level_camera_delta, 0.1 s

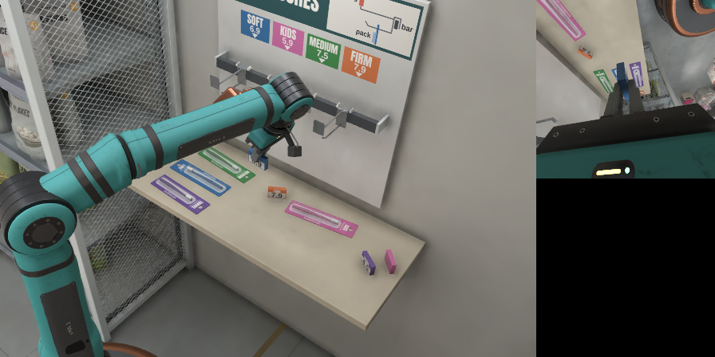R 7 818 1042, -27 92 27, -67 2 -75, 11. Camera 1111, 2 65 76, 100 -4 0

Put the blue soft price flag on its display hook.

R449454540500497500498
